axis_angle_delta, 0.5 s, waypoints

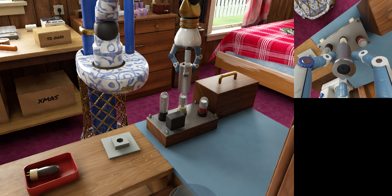R 485 167 235, 1 0 -100, 83 56 1, 37, tips 0 -26 146, 25 14 146, -22 13 146. Base. Camera 1169 -270 563, -80 34 -48, 39 92 1

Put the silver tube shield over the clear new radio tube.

position: 0.0 0.0 -7.2; rotation: 0.34 0.94 0.00 0.6; gripper: 2.3; thumb: 0.0 1.2 -0.5; index: -1.8 -0.8 -0.7; middle: 1.7 -0.8 -0.7
base: 0.0 0.0 0.0
